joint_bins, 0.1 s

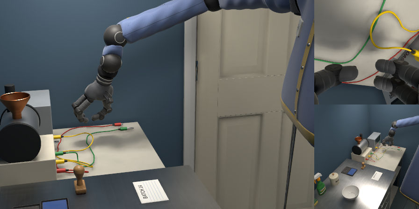R joints 78 69 -97 98 -56 -26 76, 793 -608 93, 39 -18 -90, 76 61 20, 25, tips 0 -25 159, 15 23 160, -15 23 160. Torso joints 846. Base. Camera 486 1128 710, 2 -95 -31, -100 -2 -1

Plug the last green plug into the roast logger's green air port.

125 130 133 128 122 129 163 42 128 128 128 128 128 128 128 128 128 128 128 128 128
